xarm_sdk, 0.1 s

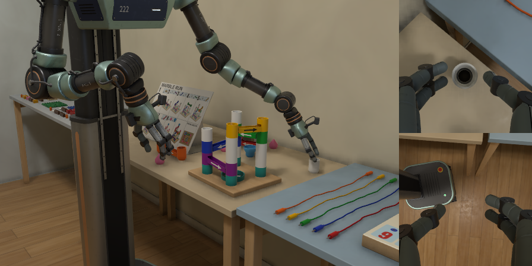R 333 -175 235, 6 35 -94, 99 -12 1, 55, tips 0 -37 146, 12 35 147, -12 36 146. L 505 513 70, 46 20 -87, 40 -92 0, 50, tips 0 34 145, 12 -33 146, -12 -33 147. Base. Camera 1064 -935 566, -59 77 -26, 79 61 -1
right.set_servo_cartesian([333.2, -175.3, 235.3, 179.1, -20.6, 83.3])
right.set_gripper_position(374)
right.move_thumb(0.0, -37.1, 145.8)
right.move_index(11.5, 35.4, 146.7)
right.move_middle(-11.5, 35.7, 146.4)
left.set_servo_cartesian([504.8, 513.1, 69.6, -179.8, -30.0, 23.3])
left.set_gripper_position(335)
left.move_thumb(0.0, 33.8, 145.4)
left.move_index(11.5, -32.9, 146.4)
left.move_middle(-11.5, -33.1, 146.5)
base.move(0.0, 0.0, 0.0)

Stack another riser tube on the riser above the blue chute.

right.set_servo_cartesian([333.5, -175.3, 235.1, 179.1, -20.6, 83.3])
right.set_gripper_position(377)
right.move_thumb(0.0, -37.8, 145.8)
right.move_index(11.5, 35.8, 146.8)
right.move_middle(-11.5, 36.2, 146.6)
left.set_servo_cartesian([505.5, 512.6, 45.2, -179.8, -30.0, 23.3])
left.set_gripper_position(277)
left.move_thumb(0.0, 28.8, 145.3)
left.move_index(11.5, -27.9, 146.4)
left.move_middle(-11.5, -28.1, 146.5)
